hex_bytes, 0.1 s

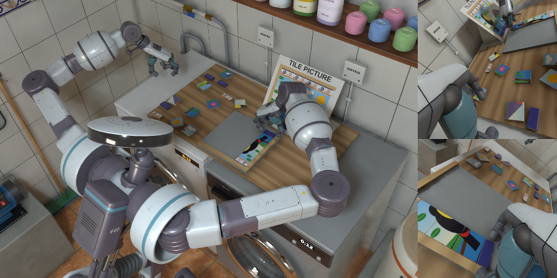R 155 1264 1207, 13 98 -12, -75 18 64, 41, tips 22 16 146, 22 100 148, 9 54 93. L -300 1169 1521, 0 100 1, -100 0 4, 37, tips 23 -18 142, 23 -98 144, 8 -54 93. Base. Camera 1314, -6 73 68, 100 8 0

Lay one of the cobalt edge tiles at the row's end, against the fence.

809825785800800800A448008008008028007F1800800800800800800800800800AFC800800800800800800800800800800800800
